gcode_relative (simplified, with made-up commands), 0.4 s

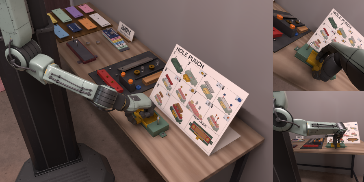R 267 366 24, -3 17 -99, -18 97 17, 45, tips 19 23 148, 31 87 150, 8 86 150, -14 48 80. Base. Camera 1073 6 921, -70 30 -65, 39 92 0

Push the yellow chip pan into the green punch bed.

G91 G1 X0.0 Y0.0 Z0.0 A0.0 B0.0 C0.0 S54.6
M100 (thumb) 0.6 -7.2 -0.3
M100 (index) 0.0 8.0 0.0
M100 (middle) 0.0 7.8 0.0
